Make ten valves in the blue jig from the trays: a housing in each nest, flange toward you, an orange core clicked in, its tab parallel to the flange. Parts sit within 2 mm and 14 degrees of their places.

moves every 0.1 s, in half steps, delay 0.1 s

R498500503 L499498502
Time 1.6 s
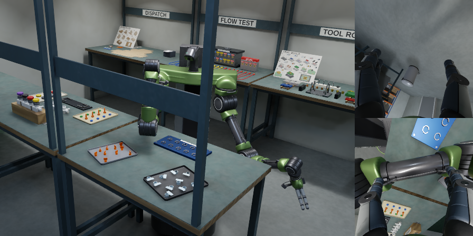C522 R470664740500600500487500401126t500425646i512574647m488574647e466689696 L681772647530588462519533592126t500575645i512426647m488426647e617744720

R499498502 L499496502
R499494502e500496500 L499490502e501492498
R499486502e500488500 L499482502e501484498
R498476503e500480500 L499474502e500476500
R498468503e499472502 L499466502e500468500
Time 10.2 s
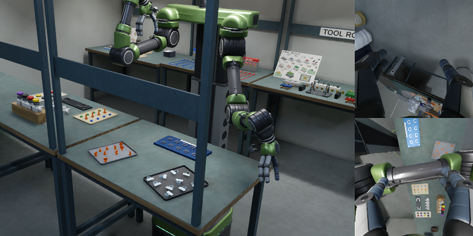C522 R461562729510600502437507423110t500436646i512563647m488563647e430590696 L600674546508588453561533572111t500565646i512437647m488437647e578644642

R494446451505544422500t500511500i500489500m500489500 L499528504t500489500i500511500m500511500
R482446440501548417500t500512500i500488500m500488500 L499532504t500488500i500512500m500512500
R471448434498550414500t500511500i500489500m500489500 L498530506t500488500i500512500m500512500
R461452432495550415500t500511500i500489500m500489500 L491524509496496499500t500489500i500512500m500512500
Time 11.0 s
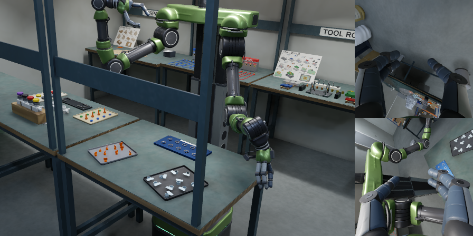C522 R454544708584548474445572458056t500463646i512536647m488536647e412612723 L597683547511585448556537574054t500536646i512465647m488465647e577648647

R419468451487546412500t500513500i500488500m500488500 L443510518474472506500t500488500i500512500m500512500
R413472459487544412500t500504499i500497499m500497499 L442512515479472509500t500494498i500505499m500505499
R409474466485544412500t500512497i500491498m500491498 L445512507485472511500t500497500i500503500m500503500
R403478474486544413500t500503499i500498499m500498499 L444512509488474513500t500495499i500503499m500503499
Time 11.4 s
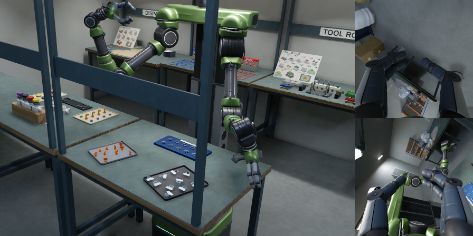C522 R442538699588507452472589462034t500474646i512525647m488525647e417630735 L589684549517578440544548576032t500525645i512476647m488476647e573653653

R396482479487546412500t500511497i500491498m500491498 L443514518488476516500t500487496i500510497m500510497
R391490487489546413500t500499501i500499501m500499501 L441514514488476516500t500498500i500502500m500502500
R386498497489546413500t500504500i500497500m500497500 L439514505489476519500t500492497i500508498m500508498
R382512503491546414500t500510497i500492498m500492498 L439514510490476520500t500506503i500497502m500497502
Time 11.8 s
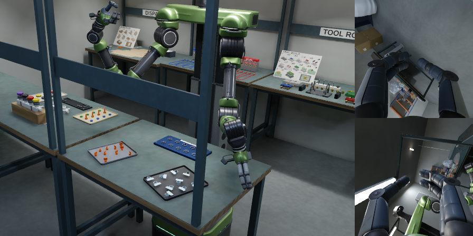C522 R424534695564463433508590458020t500482643i512519645m488519645e428645744 L579687550520575437529557577018t500517643i512482645m488482645e570654656

R378524508494546416500t500497501i500501501m500501501 L438514521489476522500t500504502
R379540514498546417500 L438514531490478525500
R381552517500544418500 L439514537490478525500
R386570521504544419500 L437514539496480526500
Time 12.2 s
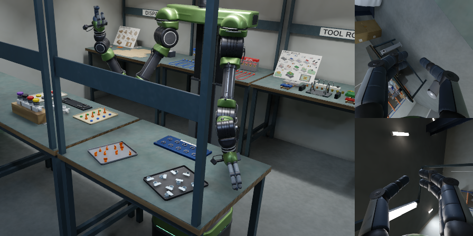C522 R400538695515438423540575447022t500480645i512519646m488519646e441656750 L567689553520574435508564576025t500521645i512479647m488479647e567656659

R392584523508544421500 L438516541498480526500
R400598526512542422500 L440516555499482529500
R407608529514540423500 L442516569496482529500
R419622530517538426500 L443516568498482530500
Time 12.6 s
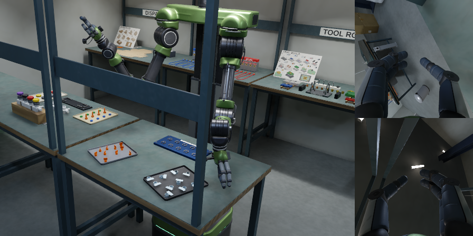C522 R380552699468445423555556438025t500478645i512521647m488521647e452662755 L557692561516575436489566575026t500522646i512479647m488479647e566659664

R430632528521536426500 L442516559502480528500
R444640526523532428500 L445516562506482529500
R456646523524530429500 L448518571509482529500
R470654520529526430500 L451518581512482528500
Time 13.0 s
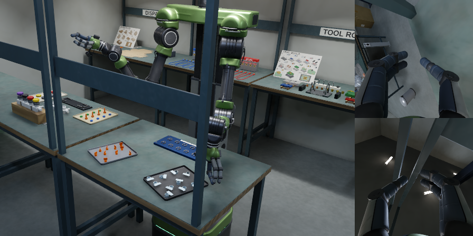C522 R369572703438470427561540432026t500478645i512521647m488521647e459665757 L548695570511577438473563573026t500522646i512479647m488479647e566663673

R483656520531524431500 L453520585517482527500
R497658518532520432500 L453520572521482525500
R509658514532516432500 L449518557522480524500
R523658506535514431500 L445512542524480522500
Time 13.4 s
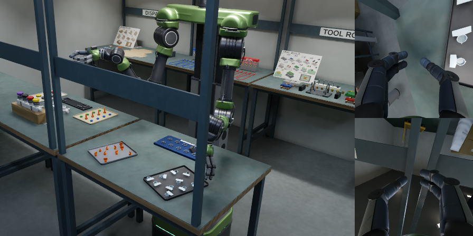C522 R365602707424514437565525428026t500478645i512521647m488521647e463666758 L539699585504585447454549574026t500522646i512479647m488479647e567666681

R532658501535510431500 L444508536524478522500
R542656493538508431500 L444504533523478519500
R550654489539504432500 L445502534523478519500
R559648481541500433500 L444502536527478514500
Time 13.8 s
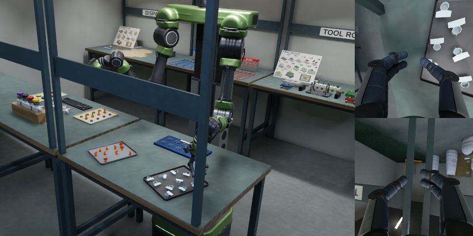C522 R370630707434554448568513428026t500478645i512521647m488521647e465666758 L529701591500591459440533573026t500522646i512479647m488479647e566666681

R567646472541498436500 L443506535532476511500
R571640460542494439500 L443508535534476507500
R574638450541492443500 L444510533534474505500
R572634441542488449500 L444518533532474501500
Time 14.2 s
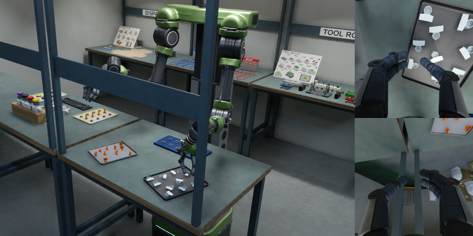C522 R381655702460584464572504431026t500478645i512521647m488521647e465665754 L520702597499597476428516568026t500522646i512479647m488479647e563664678

R573632434541484453500 L445530532530472500500
R572630431540480462500 L453548528524476498500
R571626430536478467500 L466560523520482497500
R565618434530478475500 L479548515511490498500
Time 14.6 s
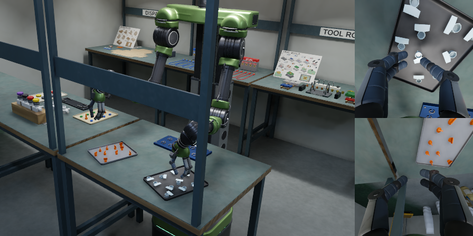C522 R393678691487598484579500438026t500478645i512521647m488521647e464664748 L511708603502600492419507558026t500522646i512479647m488479647e560663675

R559604442526480482500
R549584456519484487500
R537560470513488492500
R522534484
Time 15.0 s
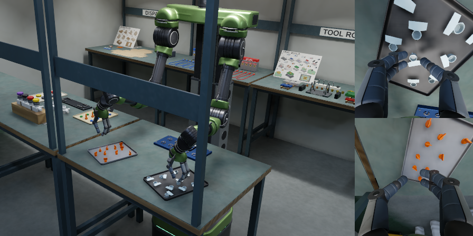C522 R402694682498600497584500446026t500478645i512521647m488521647e465663743 L509713604503600496417505556026t500522646i512479647m488479647e559663675

hold
hold
hold
hold
hold
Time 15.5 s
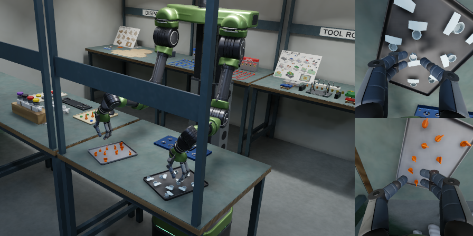C522 R405699680500600500586500449026t500478645i512521647m488521647e466663742 L509713604503600496417505556026t500522646i512479647m488479647e559663675

hold
R500498503501500498500 L502496504
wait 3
R502498501 L503510500500498500500
L505520496
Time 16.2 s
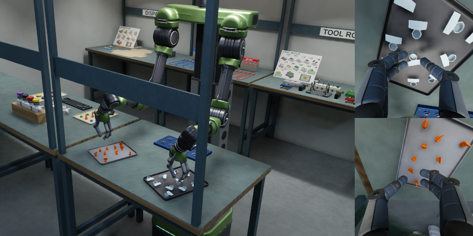C522 R405699680500600500586500449026t500478645i512521647m488521647e465662742 L509712604503600495417505556026t500522646i512479647m488479647e559663675

L505526496
L504524498
L502522501
R500498503 L502518501
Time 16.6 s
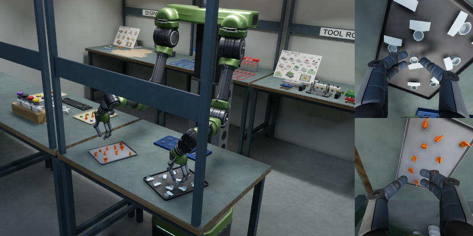C522 R405698680500600500586500449026t500478645i512521647m488521647e466662742 L510716603503600496417505555026t500522646i512479647m488479647e559663675

L500512503
hold
hold
L502500501
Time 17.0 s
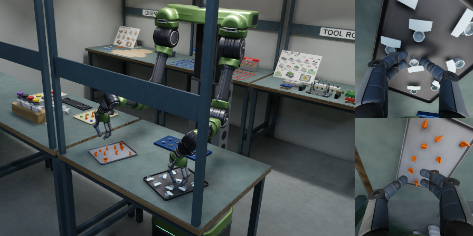C522 R405698680500600500586500449026t500478645i512521647m488521647e465662742 L510719603503600496417505555025t500521645i512479647m488479647e559663675

Lt500501500
hold
Lt500495500i500505500m500505500
hold
Li500505500m500505500
Lt500495500i500505500m500505500
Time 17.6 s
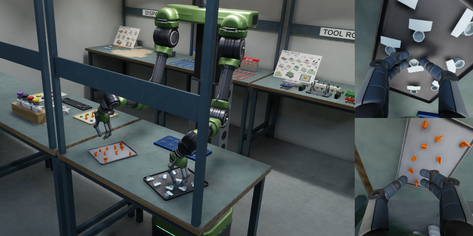C522 R405698680500600500586500449026t500478645i512521647m488521647e465662742 L510719603503600496417505555019t500519646i512483647m488483647e559663675

Lt500498500i500501500m500501500
Lt500495498i500504499m500504499
L502492501
L502478501t500495498m500505498
